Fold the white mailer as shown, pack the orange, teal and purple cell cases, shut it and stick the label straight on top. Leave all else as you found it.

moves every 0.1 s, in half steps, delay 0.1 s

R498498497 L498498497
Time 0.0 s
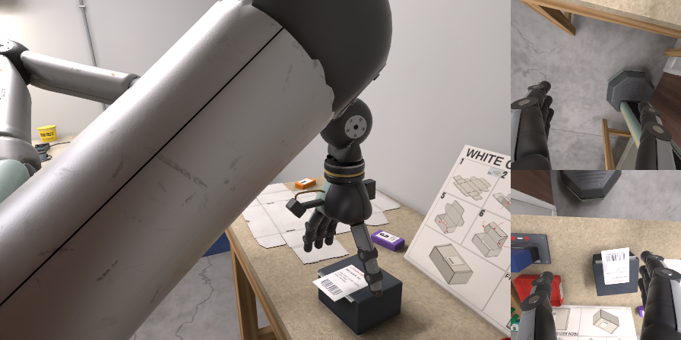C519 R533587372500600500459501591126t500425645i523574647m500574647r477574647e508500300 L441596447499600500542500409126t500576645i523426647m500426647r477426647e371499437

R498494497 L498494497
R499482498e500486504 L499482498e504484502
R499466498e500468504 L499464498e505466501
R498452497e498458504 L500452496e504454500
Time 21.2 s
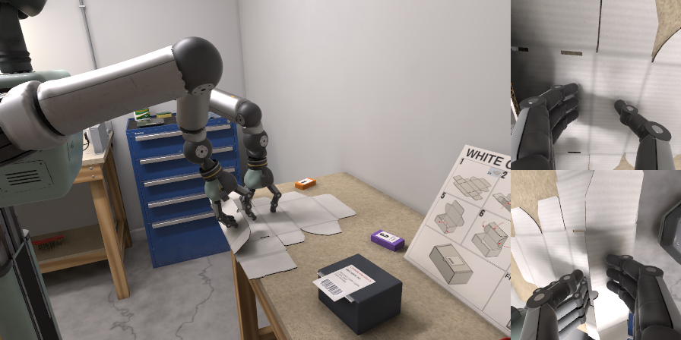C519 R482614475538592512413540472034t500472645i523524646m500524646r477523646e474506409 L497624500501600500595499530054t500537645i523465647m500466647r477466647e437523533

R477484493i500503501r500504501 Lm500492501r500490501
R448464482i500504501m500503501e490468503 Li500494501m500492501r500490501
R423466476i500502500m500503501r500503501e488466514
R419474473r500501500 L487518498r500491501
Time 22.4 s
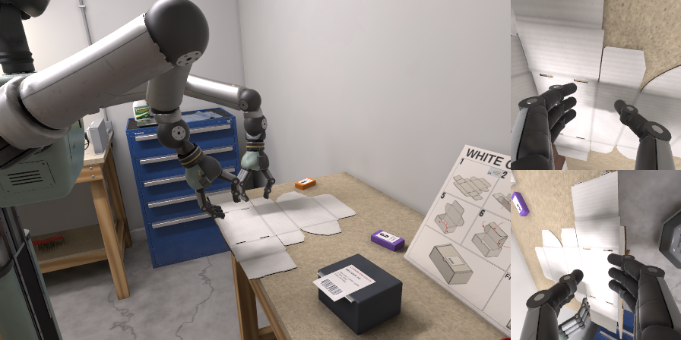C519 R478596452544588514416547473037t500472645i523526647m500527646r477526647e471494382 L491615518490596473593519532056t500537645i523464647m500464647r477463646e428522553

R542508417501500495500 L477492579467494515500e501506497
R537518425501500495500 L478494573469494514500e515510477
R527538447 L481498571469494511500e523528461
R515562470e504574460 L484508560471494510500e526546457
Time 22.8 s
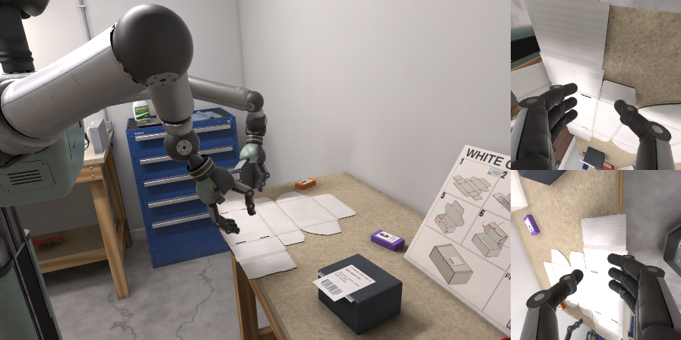C519 R487599435547587516417550474037t500472645i523526647m500527646r477526647e467501360 L487614534483585450588536530056t500537645i523464646m500464646r477465647e429525551

R507582489499502498500 L488528539475494505500e513556474
R501584497 L491540517483496498500e501554495
R498552501 L491530505
R496516500 L493510500497498499500
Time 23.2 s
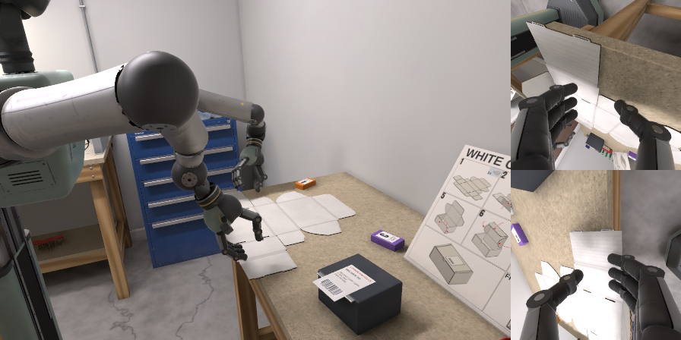C519 R489616432547587515417550474037t500472645i523526647m500527646r477526647e470514360 L486620542483575437587542527056t500537645i523464646m500464646r477465647e430534549

R495500499
hold
R498502501
R499514503 L495502496
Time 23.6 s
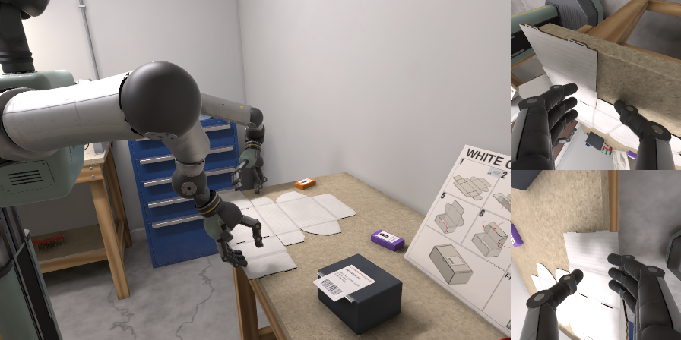C519 R489617432548587515417550474037t500472645i523526647m500527646r477526647e470515360 L485620541483575436586543527056t500537645i523464646m500464646r477465647e430534548

R499526503500498500500 L492504495
R498526501e501532495
R497520499e500530493 L494502497500498500500
Ri500502500
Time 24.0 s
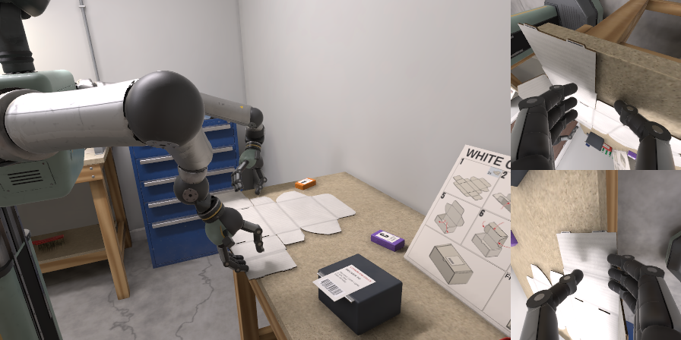C519 R489622433547587515417550473036t500472645i523524646m500525646r477524646e470520359 L485620541484575436587542527055t500537645i523464646m500464646r477465647e430534549

R499506498m500502501r500503500 L497502495
R500506500 L504504475489496497500
Ri500504501r500504501 L510504450481490495500
Rm500503502 L512504442478490494500
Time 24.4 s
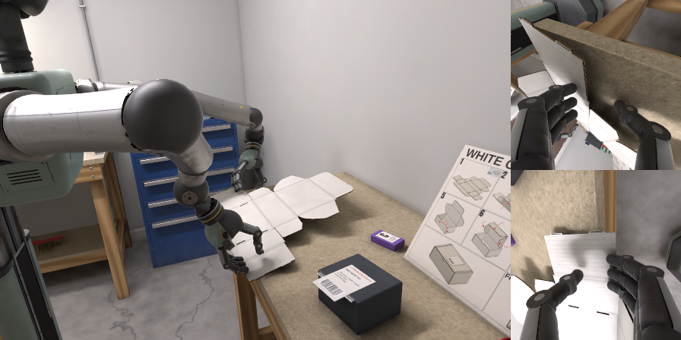C519 R489622433547587515418550473035t500472645i523524645m500524645r477524646e470520359 L486621537487572432586542528055t500536645i523463646m500464646r477465647e429536550

Ri500505502m500504502r500505502 L513504439481492495500
Ri500506502 L514502441485492495500t500502500i500502501e499530491
Ri500506502m500505502r500506502 L515502443489494497500e504524486
Ri500506502 L515502443492496498500i500504500e500518493
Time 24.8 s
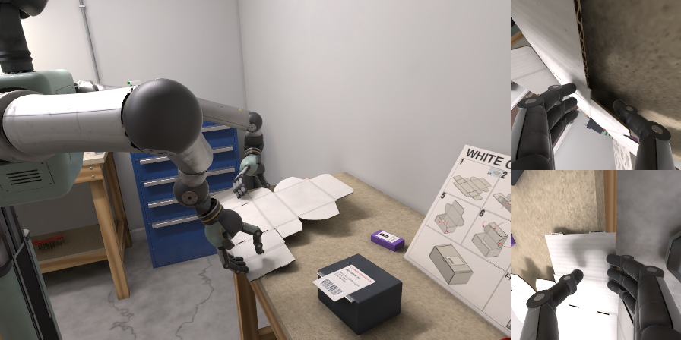C519 R489622433547587515418550473035t500472645i523524646m500525646r477524646e470520359 L490621525494564423586542528055t500536645i523462647m500464646r477465647e429541550

Ri500507502m500505502 L514502445494498497500i500505500e497512502
Rr500506501 L508502465t500502501
Rm500505502 L501502478497500499500i500506500
Ri500507502r500507501 Lt500496500i500503499m500502500r500502500
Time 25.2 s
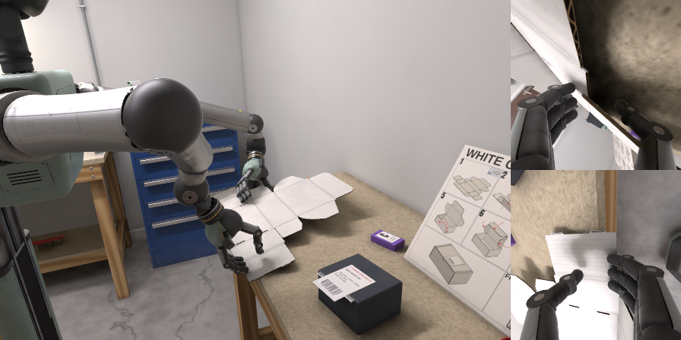C519 R489622433547587515418550473036t500472645i523525646m500526646r477525646e470520359 L493621518496561421586542528057t500539645i523461647m500464646r477465647e428542550

Lt500493500m500503500r500503500
R501504502
R516480507503500505500i500507501m500505501 Lt500495500i500504500
R532454516504498514500i500507501m500505501
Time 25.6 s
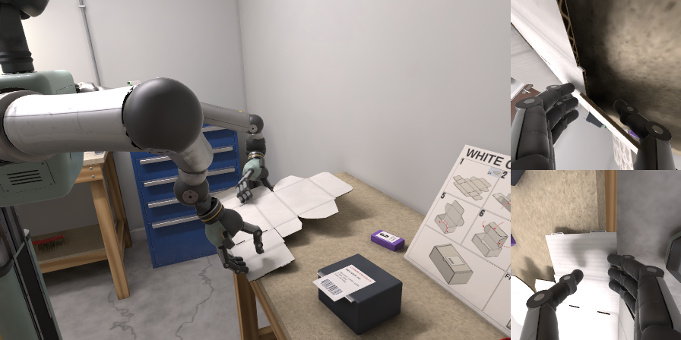C519 R489621433547587515417549473038t500472645i523527647m500527647r477529647e470519358 L493621518496560420586543528051t500535645i523460646m500466647r477467647e428543550

R545450525509494523500i500501500m500501500r500499500 Lt500497500i500507500m500503500r500503500
R545462534511492526500i500496499m500497499r500496499 Lt500496500m500504500r500504500
R526478552509492520500i500495499r500495499 Lt500497500m500503500
R502488575506496510500m500497499e525492558
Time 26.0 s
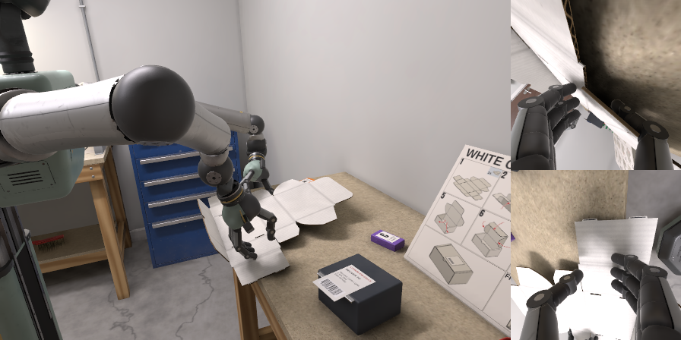C519 R499613439531592522411537472039t500472645i523530647m500529647r477529647e469515358 L493621516495560420586543527045t500532645i523464647m500469647r477470647e428543550

R482498587e531496581 Lt500499500i500505500m500501500
R471500596e532498597 Li500504500
R467502594500500500500e525500599 Lt500501500
R465502595e519500600
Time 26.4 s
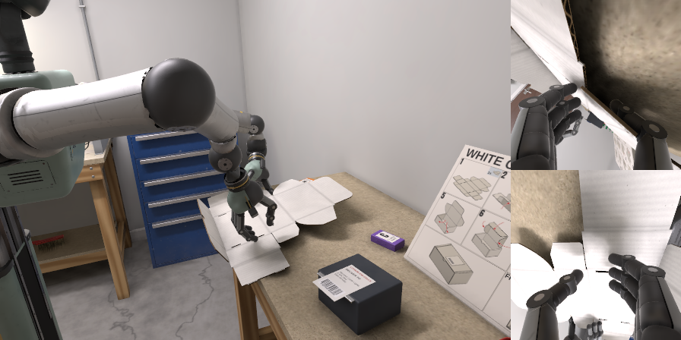C519 R495613458528593524410534472038t500472645i523527647m500527647r477527646e475514377 L493621516495560420586543527043t500531645i523464647m500470647r477471647e428543550

R466504592
R468508588
R480528561
R490548527
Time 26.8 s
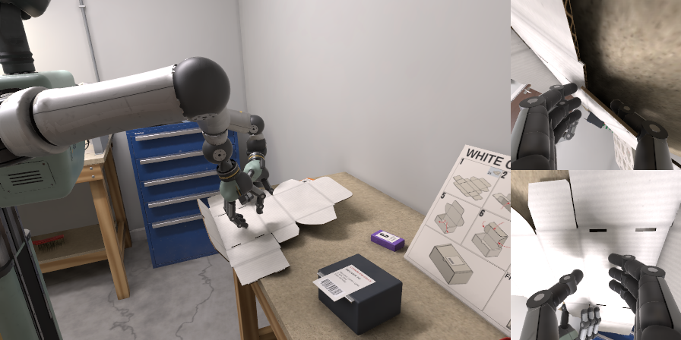C519 R488615478528593524410534471038t500472645i523527647m500527647r477527646e477516396 L493621517495560420586543527044t500532645i523464647m500470647r477471647e428543550

R496550505
R499538498 L494498494r500499500
R501530497 L488496491502500492500t500503500i500500499m500496500r500495500
Ri500507504 L482488490506500483500t500505500i500498500m500494500r500494500
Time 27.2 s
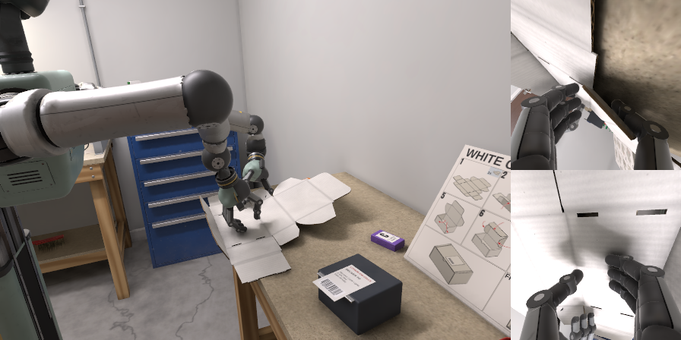C519 R487622480528593523410534471034t500472645i523520643m500523645r477527646e478521398 L492621516496561421586542528047t500534645i523467647m500470647r477471647e426544553

Ri500509505m500504502 L479478492506502475500i500497500m500495500
R506518499i500511506m500505503 L477476493510502469500r500497500
Ri500512506m500506503 L478480490512500465500
Ri500514506m500506503 L481486488510494466500t500496500
